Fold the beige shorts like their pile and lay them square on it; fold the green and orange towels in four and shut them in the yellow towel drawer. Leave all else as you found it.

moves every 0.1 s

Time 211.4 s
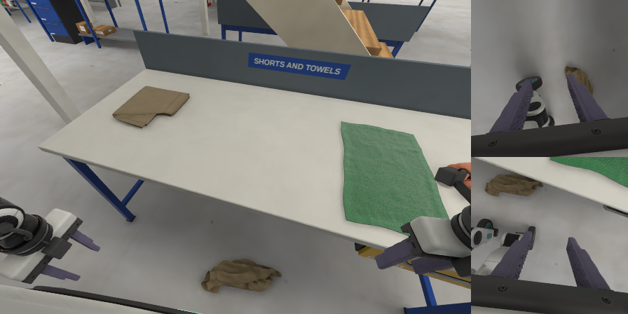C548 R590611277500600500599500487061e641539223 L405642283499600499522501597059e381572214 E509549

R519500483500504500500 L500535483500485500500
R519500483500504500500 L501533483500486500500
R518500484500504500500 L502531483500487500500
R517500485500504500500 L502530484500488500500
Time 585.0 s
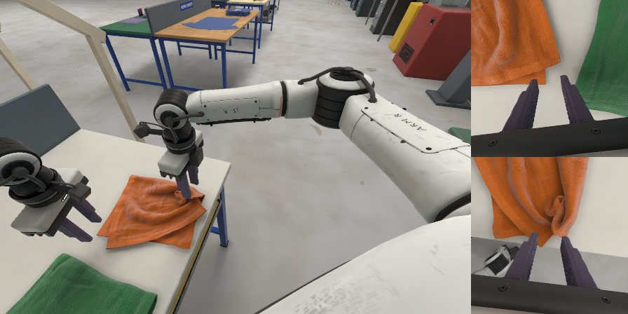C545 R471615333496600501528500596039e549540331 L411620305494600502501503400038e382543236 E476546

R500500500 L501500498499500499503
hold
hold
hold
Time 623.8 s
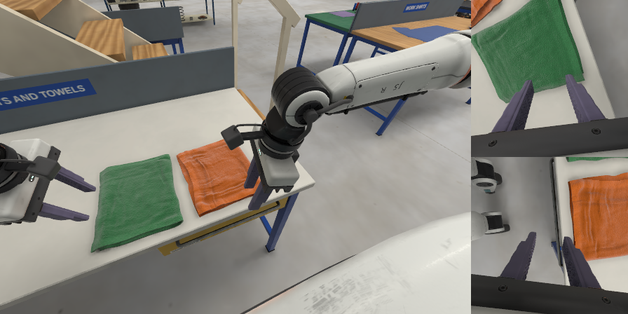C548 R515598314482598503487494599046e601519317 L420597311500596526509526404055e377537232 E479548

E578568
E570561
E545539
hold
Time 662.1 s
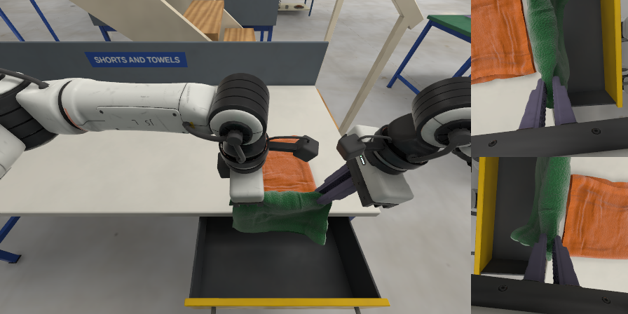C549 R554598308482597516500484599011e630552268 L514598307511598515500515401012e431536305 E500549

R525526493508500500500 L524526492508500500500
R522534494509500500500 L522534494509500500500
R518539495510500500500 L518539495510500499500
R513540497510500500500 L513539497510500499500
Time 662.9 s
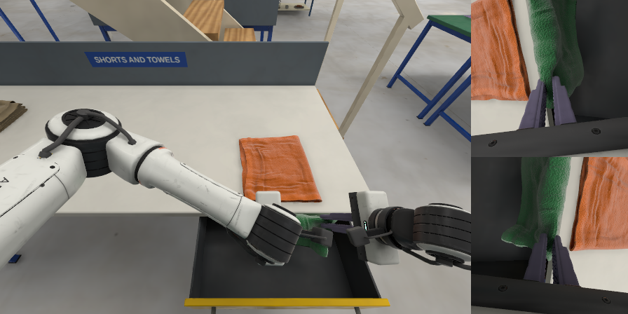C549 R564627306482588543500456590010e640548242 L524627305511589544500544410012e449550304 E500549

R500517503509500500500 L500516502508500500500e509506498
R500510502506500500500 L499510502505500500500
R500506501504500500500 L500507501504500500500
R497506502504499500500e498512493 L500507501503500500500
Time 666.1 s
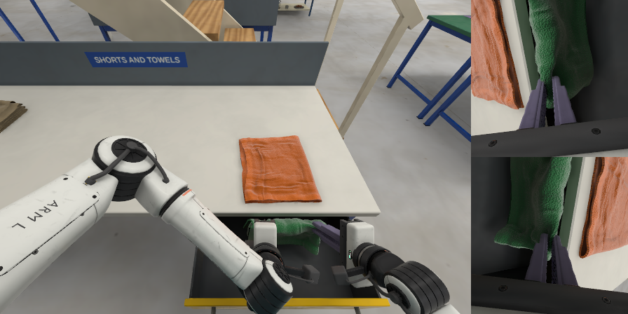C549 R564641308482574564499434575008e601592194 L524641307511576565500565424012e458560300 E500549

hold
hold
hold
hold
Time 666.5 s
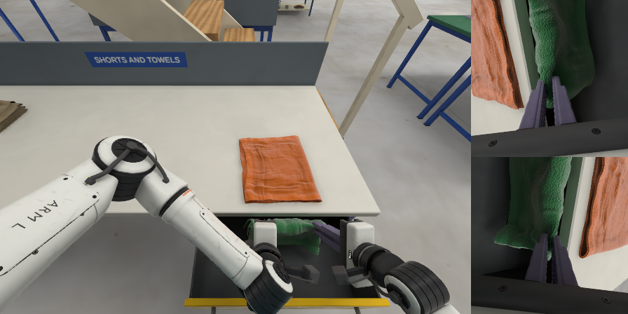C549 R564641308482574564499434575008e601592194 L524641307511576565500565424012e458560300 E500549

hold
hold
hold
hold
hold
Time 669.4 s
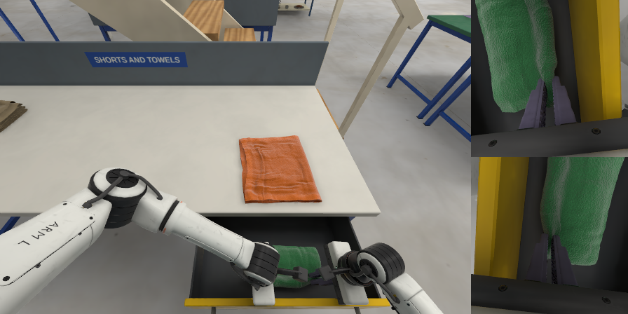C549 R564672278482598502500498600007e602598206 L525671277511599502500502400012e451574295 E500549

R500503492 L500503493
R500501497498500500500
L500500499
hold
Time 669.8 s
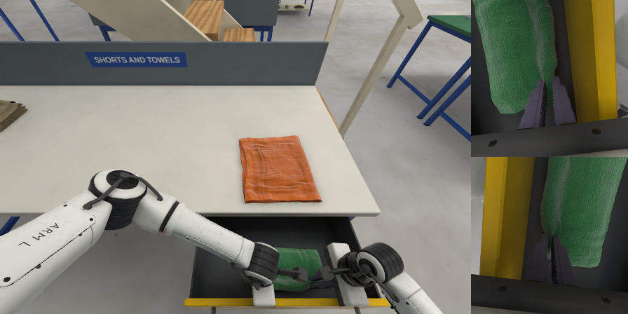C549 R564672277482598499499500600007e602598207 L525672276511599500500500400012e451574294 E500549

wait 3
L499501500
hold
R500500500
hold
hold
R500501500500500500513 L500500500500500500510
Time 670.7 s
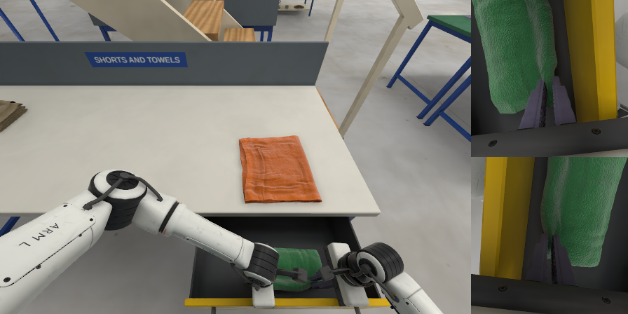C549 R564672277482598500499500600007e602598207 L524672276511599500500500400011e451575294 E500549

R500502500500500500523 L500501500500500500519
R500502499498500500500 L500502499498500500500
R500502499496500500500 L500502499496500500500
R500502499495500500500 L500502498495500500500
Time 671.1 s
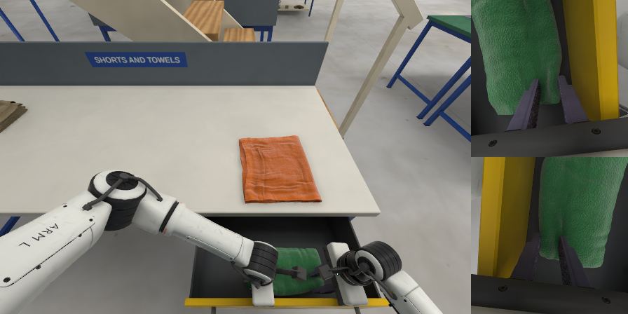C549 R564673276482598497499503600030e602598208 L524673276511599497500497400031e451575294 E500549

R500503497495500500500 L500503497495500500500
R500503496495500500500 L501503496495500500500
R499502496496500500500 L501502496495500500500
R500501496496500500500 L500501496496500500500e500498501
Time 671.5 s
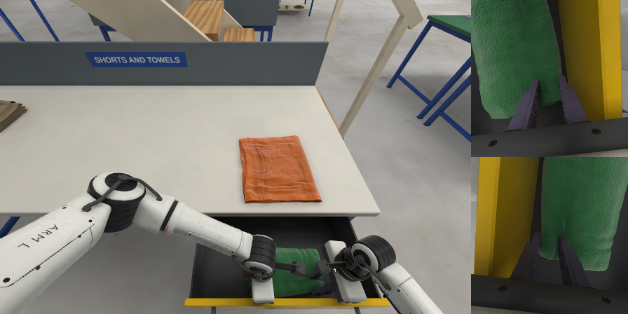C549 R564674275483598490499510600030e602600211 L525674274511599490500490401030e450576294 E500549

R500499496495500500500 L499498496496500500500
R500493497e498502503 L500492498
R500485500e502499500 L500485500
R500475503502500500500e514492502 L500475502502500500500
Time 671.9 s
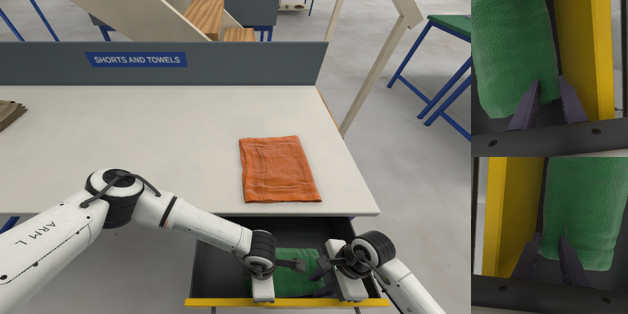C549 R564671274482597486500514599030e602600213 L524671273511598486500486401030e450573295 E500549

R500466505504500500506e520489504 L500467506504500500506
R500460508505500500500e522488508 L500460509504500499500
R500457511504500500515e524486514 L499457511504500498515
R500457514504500500500e526484521 L500457513504500498500
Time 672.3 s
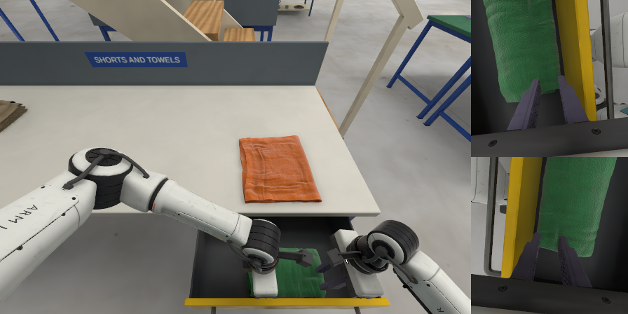C549 R564654278483598493500507600030e611595216 L524654277513599493500492400038e446564300 E500549

R500460515504500500520e524484523 L500460515504500498512
R500468514504500501500e517489518 L500468515505500498500
R500476512504499501500e512491513 L500476512504500498500
R500487506e507494507 L500487507502500499500
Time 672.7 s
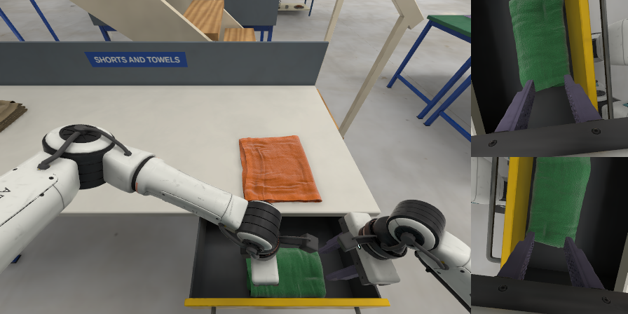C549 R564640283482598499499501600050e619589224 L524639283516599499500499400050e443555303 E500549

R500496502501500500500e503497503 L500496502501500500500
hold
R500500500
R500498501500500500503 L500499501500500500503
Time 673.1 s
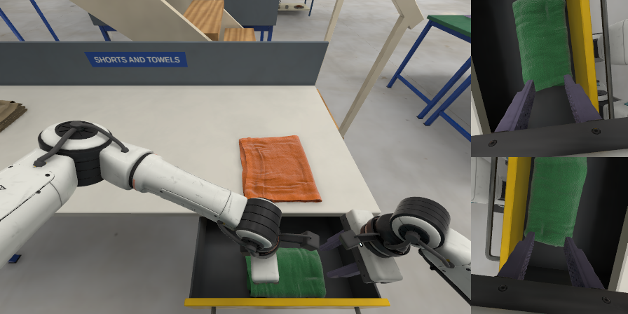C549 R564638284482598500499500600050e620588225 L524638283516599500500500400050e443555303 E500549

R500491507e504496512 L499491507
R499483513500500500504e509491524 L498482513500500499504
R499478517e511486531 L497478517
R499477520500500499503e511483534 L497478520500500500503
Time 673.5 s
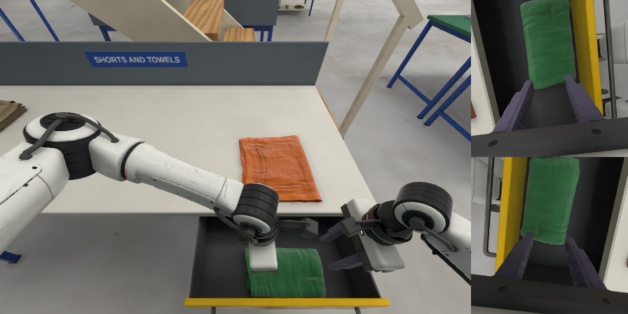C549 R564633288483598500499500600054e623585234 L523633287517599500500500400054e440550304 E500549

R500478523e509483536 L497478523500500500500
R500480526e506483535 L497480526500500499503
R499482531500500499500e502485536 L496482531
R499484536500500499505e498484538 L496484536500500499500
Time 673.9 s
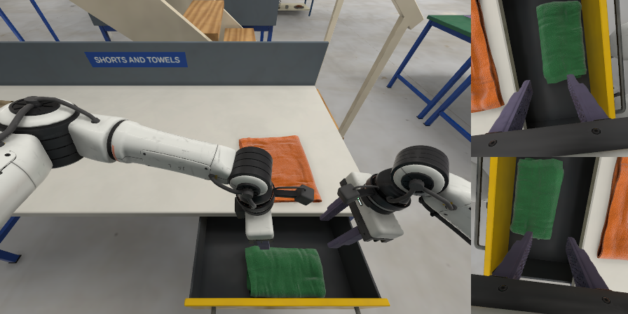C549 R564623300485599500499500600058e626578250 L522623299518598500500500400060e436545305 E500549

R500485541500500499500e496483539 L496486541500500499500
R501486546500500499503e494482539 L496487546500500498505
R500488549501500499500e488486538 L497489549
R499491550501500499500e485487536 L497491550500499498500
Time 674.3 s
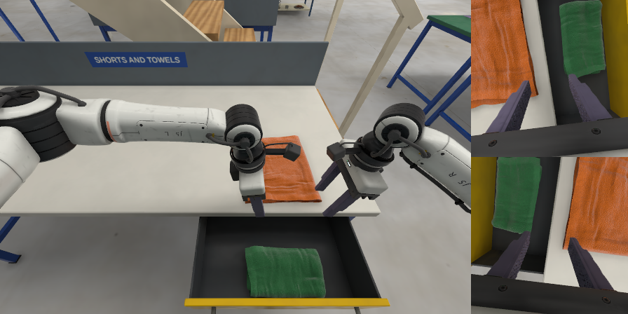C549 R564617319486599499499501600066e622571267 L520617319520598500500500400065e433542305 E500549

R500496550501500499500e482490533 L498495549
R501499548501500499500 L498500547501500499503
R500503545501500499500 L498504543
R500506543501500499503 L498507541
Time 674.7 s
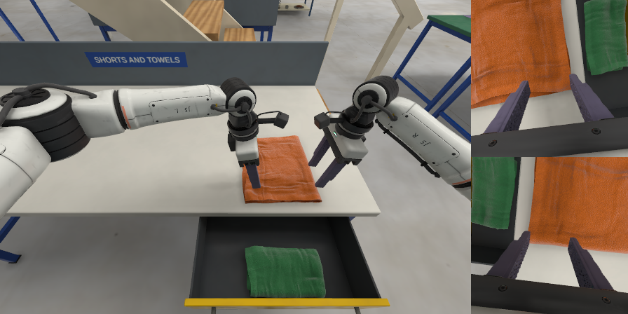C549 R563617340488599499499501600066e613568281 L519617339522598500500500400068e438543305 E500549

R500509539 L499509538
R500510536502500500504 L500510535500500499500
R501511532 L500510531
R500512529501500499500 L500511529501500499503
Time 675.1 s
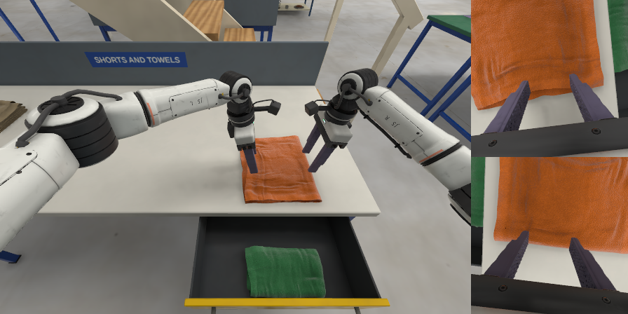C549 R564621356488599499499501600070e604565289 L518621354523597499500499400068e448546305 E500549

R500512526 L500512526
R500511523 L500511523
R501507515 L500506514
L500502505
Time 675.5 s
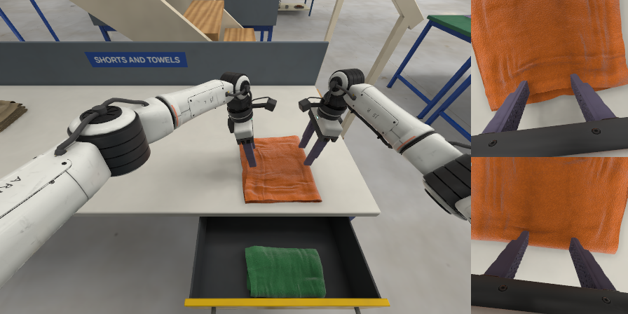C549 R564625365489599499499501600070e595563295 L518625363523597499500499400071e460548303 E500549

hold
hold
hold
hold
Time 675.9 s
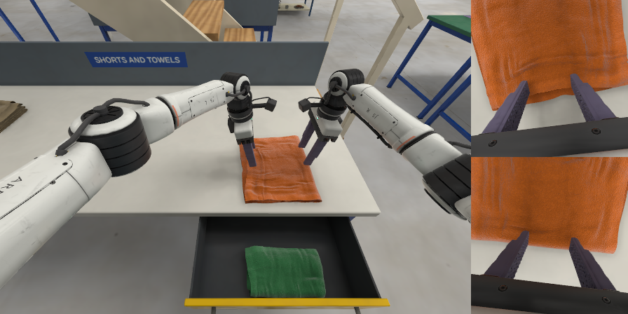C549 R564625365489599500499500600070e596563295 L518625364523597500500500400071e459548303 E500549

R500507499500500499500 L499506500
R500513499 L499512499
R500515499500500499500 L499515498
R500514499500500498500 L499514499
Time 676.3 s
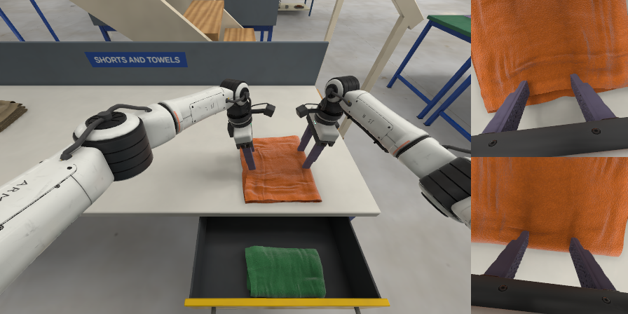C549 R564630365491600500499500600070e595565294 L518630363523597500500500400071e460550303 E500549

R500515499 L498515499
R500514499500500499500 L499514499
R501509499 L500508499
L500503499500500500497
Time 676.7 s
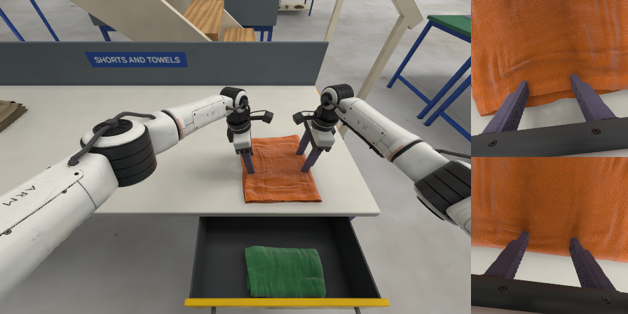C549 R564635364492600500499500600069e594566294 L518634363523597500500500400071e461553302 E500549

L500500500500500500509
hold
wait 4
R500501500 L500502500
R500502500 L501503500
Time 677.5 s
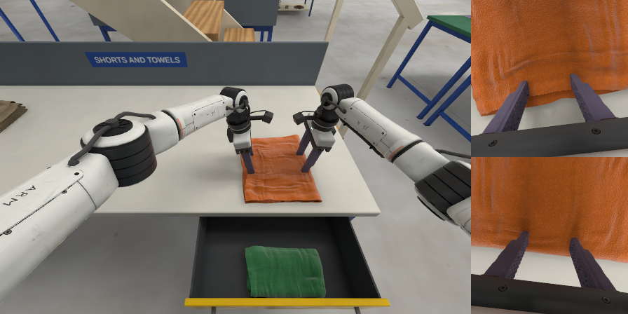C549 R564635364492600500499500600069e594567294 L518634363523597500500500400070e461553302 E500549

L501504499
R500502500500500499500 L501505499
R500503500 L501505500
hold
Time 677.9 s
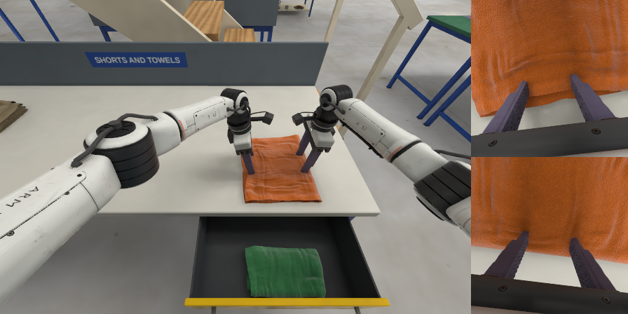C549 R564635365493600500499500600069e594567294 L518635363523597500500500400070e462553302 E500549

R500503501
hold
R500503501500500500494 L501505499500500500494
hold
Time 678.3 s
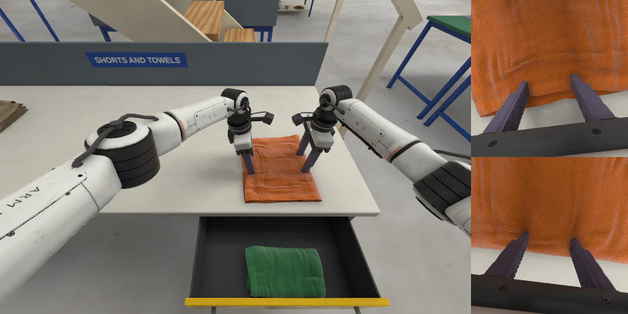C549 R564635365493600500499500600069e594567294 L518635363523597500500500400069e462553302 E500549

L500504500500500500494
R500504501 L500504500
L500505500
R500503500
R500503500500500500495 L500505500499500500494
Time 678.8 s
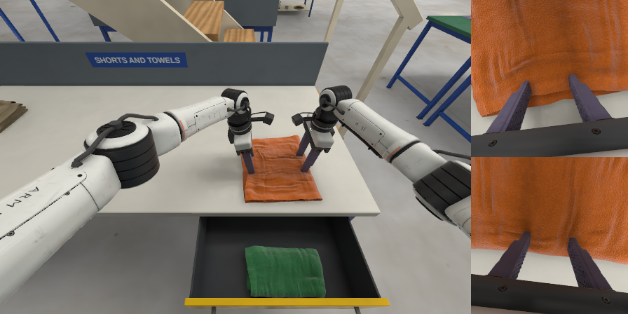C549 R564636365493600500499500600064e594567294 L518635363523597500500500400064e462553302 E500549

R500504500
hold
hold
R500504500500500500494 L500505500500500500494
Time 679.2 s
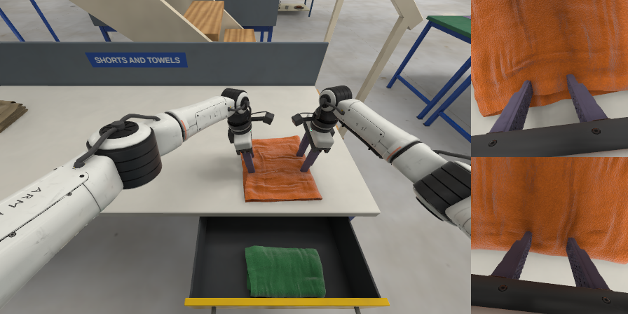C549 R564636365493600500499500600059e594567294 L518635363523597500500500400059e463553302 E500549

hold
hold
hold
R500504500499500501494 L500505499500499500494
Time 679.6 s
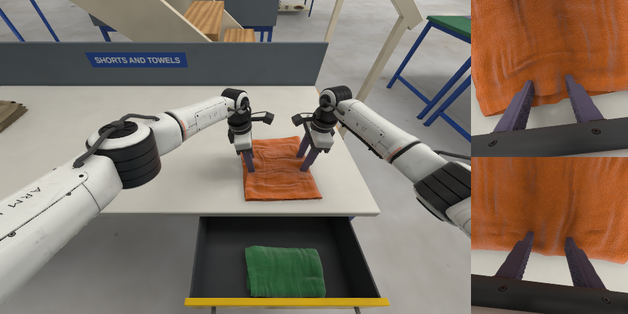C549 R564636365493600500499500600048e594567294 L518635363523597500500500400048e463553302 E500549

hold
R500504501500500500500 L499505500
hold
R500504500500500500494 L499505500499500500494
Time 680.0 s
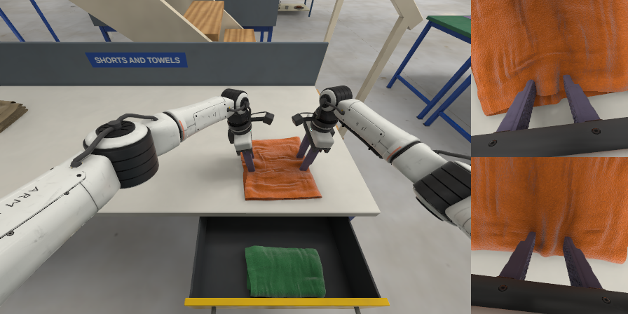C549 R564636365493600500499500600042e594567294 L518635363523597501501500400042e462553302 E500549

hold
hold
hold
R500505500500500500494 L500505500500500500494
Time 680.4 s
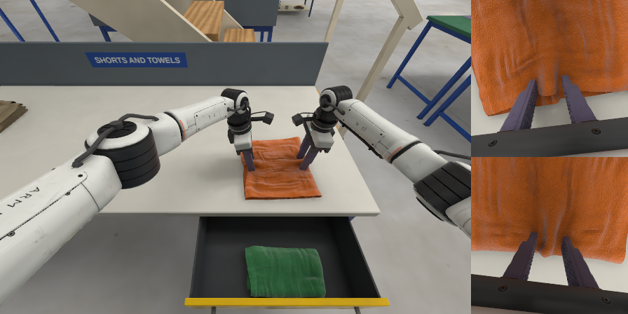C549 R564636365493600500499500600036e594567294 L518635363523597500500500400037e462553302 E500549

hold
R500504500
hold
R500504500499500500494 L499505500500500500494
hold
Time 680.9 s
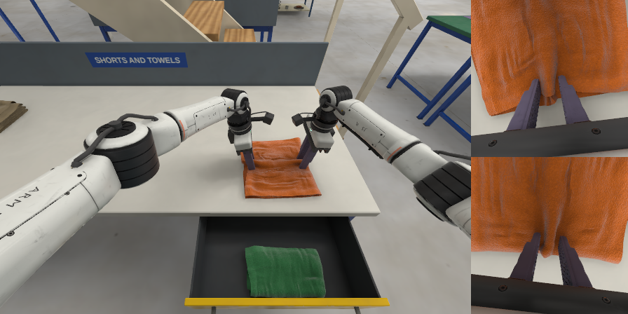C549 R564636365493600500499500600031e594567294 L518635363523597501500500400031e462553302 E500549

L499506500
hold
R500505500500500500493 L499505500499500501494
hold
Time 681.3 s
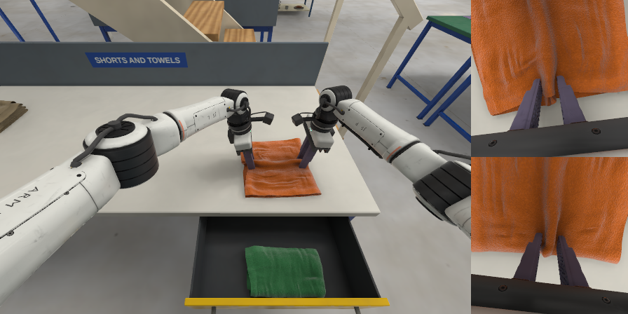C549 R564636365493600500499500600026e594567294 L518635363523597500500500400026e462553302 E500549

R500504500
hold
R500504500500500500494 L499505499500500500493
hold
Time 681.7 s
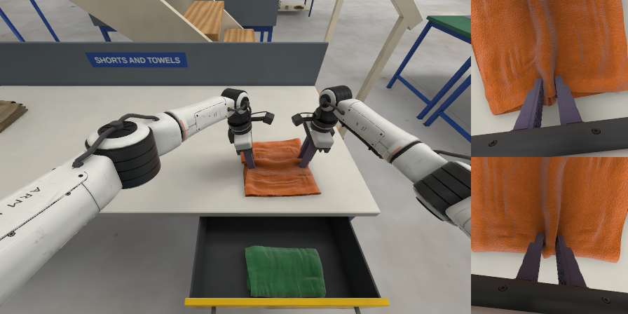C549 R564635365493600500499500600021e594567294 L518635363523597500500500400021e462553302 E500549

L499506500
hold
R500505501499500501490 L499505500499500500490
R500505501499500500490 L499505500499500500490
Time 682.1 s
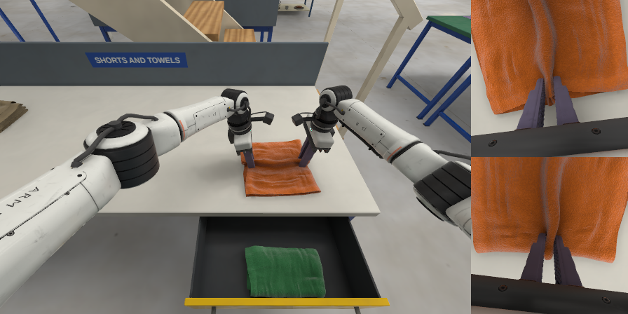C549 R564635365493600500499500600015e594567294 L518635363523597500500500400015e462553302 E500549

R500505500500500500493 L499506500500500501493
R500504500500500500493 L499506499500500501493
R500504500500500500494 L499506499499500500494
R500505500500500500494 L499505500499500500494
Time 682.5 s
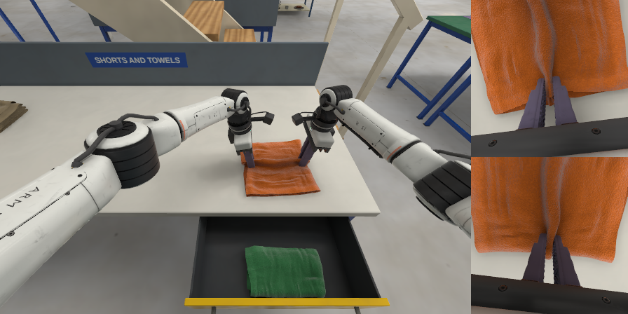C549 R564635365493600500499500600012e594567294 L518635363523597500500500400013e462553302 E500549

R500505500500500500494 L499505500500499501494
hold
L499506500500500500500
hold
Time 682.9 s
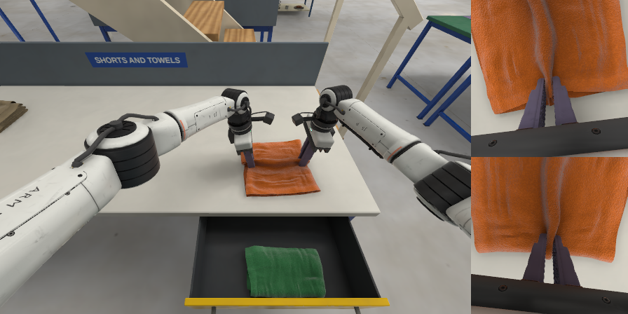C549 R564635365493600501499499600012e594567294 L518635363523597500500500400012e462553302 E500549

hold
R500496500499500500500 L500497500
R500487500 L500489500
R500481500 L500482500
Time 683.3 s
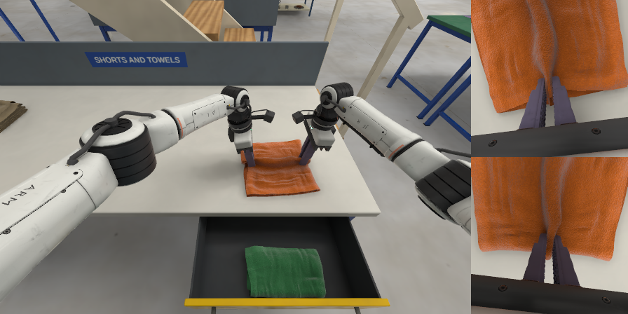C549 R564633364493600500499500600011e594566294 L518633363523597500500500400011e460552302 E500549

R500478499 L500478500500500501500
R500477499 L500477500
R500476500 L500477500
R499474500499500500500 L500475500499499500500
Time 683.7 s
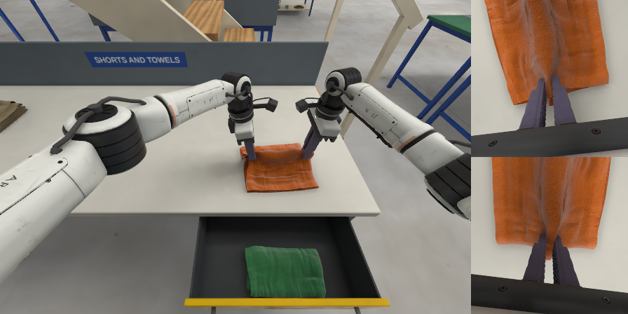C549 R564623364493600500499500600011e596562295 L518623363522598500500500400011e457547304 E500549

R499472498 L500473499
R500470497 L500470498
R501469496 L500468496
R500470494500500501500 L500469494
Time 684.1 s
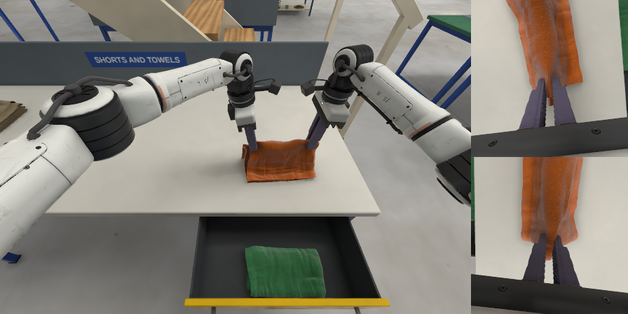C549 R564610363493600500499500600011e598557296 L518610362522598500501500400011e454540305 E500549

R500471491 L500471492
R501473484e515487496 L501473486
R501475477e523483491 L501476478
R502481469499500501500e529482486 L502481469
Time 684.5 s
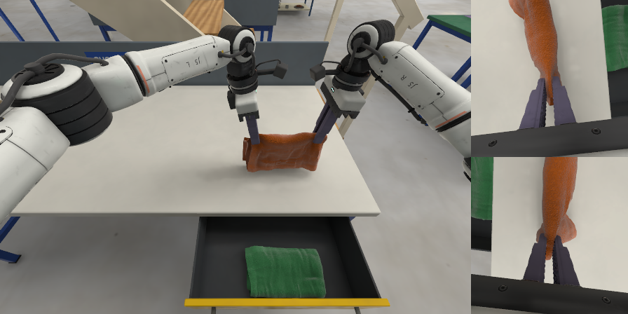C549 R564598356493600500499500600011e605551294 L519598356522598500501500400011e447534306 E500549

R502487462e532485480 L502487463500500501500
R502494459500500502500e532491476 L502494461501500501500
R502499458501500502500e530498473 L502499460
R501501458502500501500e526502473 L502500459502500500500
